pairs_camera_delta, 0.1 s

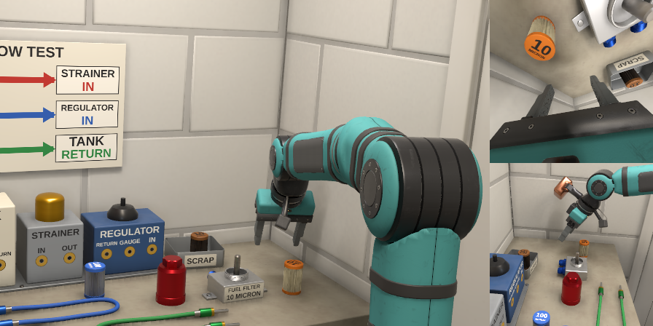R 67 156 1554, -13 74 66, -99 -4 -14, 70. Camera 580, 7 -97 -22

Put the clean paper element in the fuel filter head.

position x=+8 y=+2 z=-23 rotation rx=-1.4 ry=+9.2 rz=+2.2
